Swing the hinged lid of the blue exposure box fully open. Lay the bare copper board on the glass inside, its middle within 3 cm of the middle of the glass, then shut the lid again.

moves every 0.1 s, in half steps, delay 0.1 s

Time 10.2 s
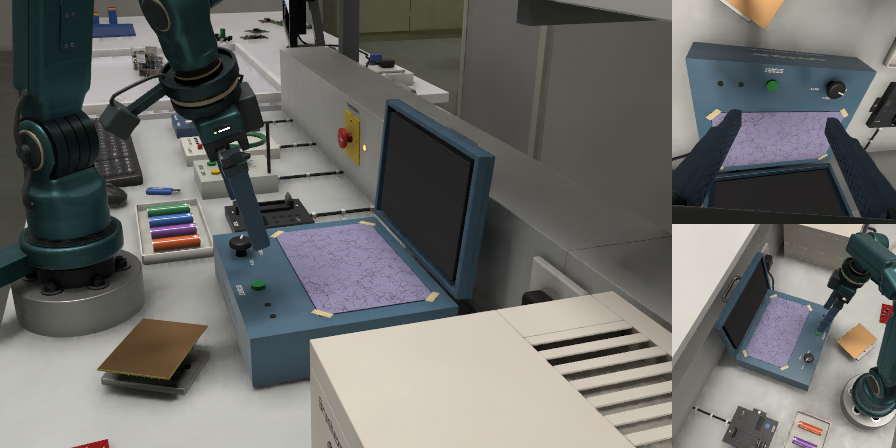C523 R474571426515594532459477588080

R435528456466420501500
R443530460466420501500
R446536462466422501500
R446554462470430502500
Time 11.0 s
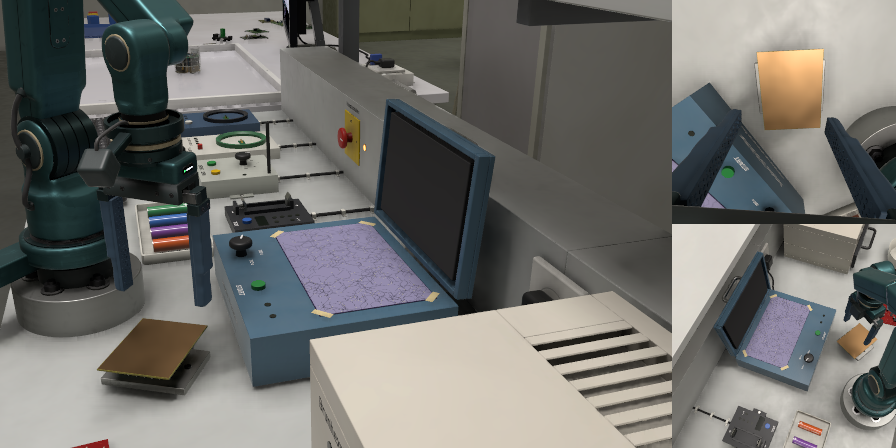C523 R454587412500600501405499531080

R494524495
R498508499497496500500
hold
hold
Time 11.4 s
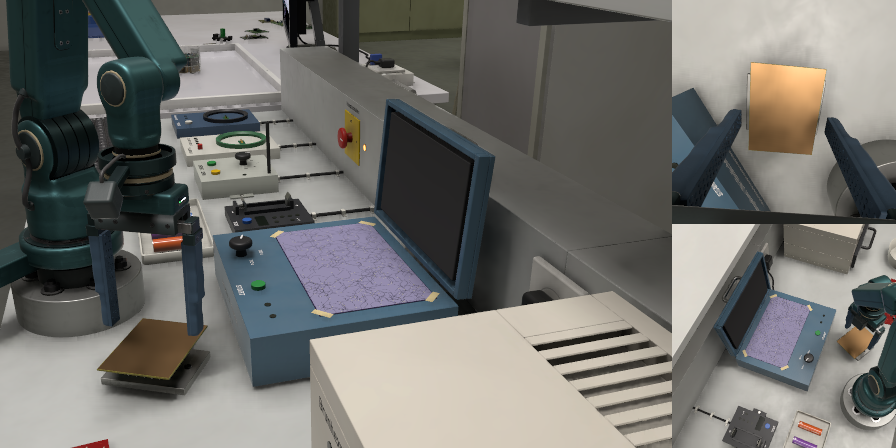C523 R452593411499600496402500520080

hold
R500510500
R500518500
R500528500
R500528500
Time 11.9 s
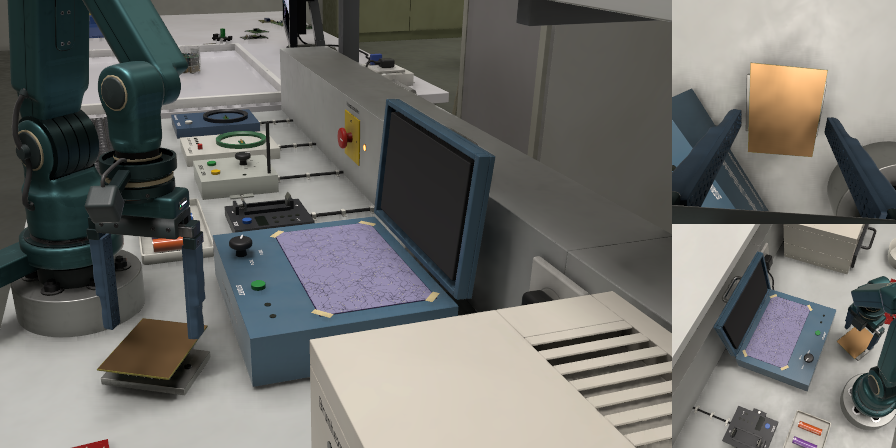C523 R452594411499600497402500520080

R500526500
R500520500
R500512500
hold
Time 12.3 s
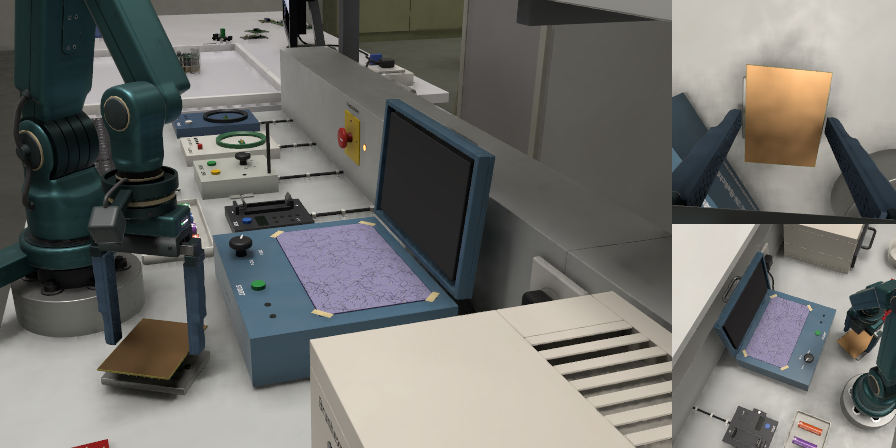C523 R452599411499600497402500520080

hold
hold
R500500500500500500497
hold
R500500500500500500497
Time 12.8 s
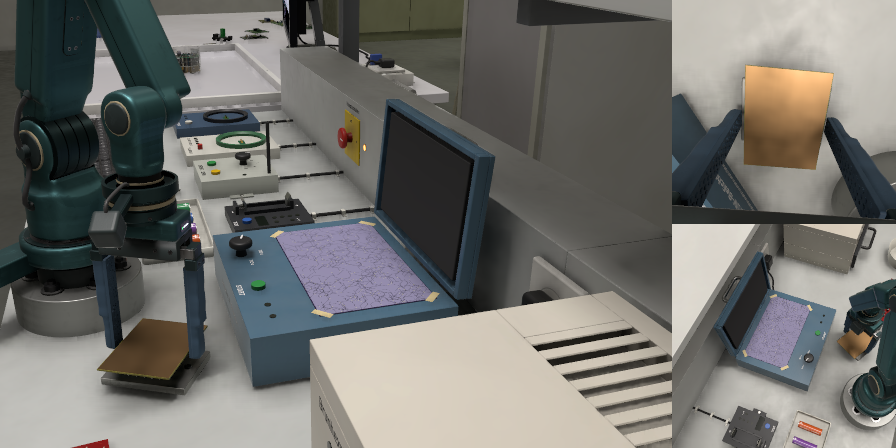C523 R452599411499600496402500520077

hold
R500500500500500500497
hold
R502488501500500500497
R508466503500500500497
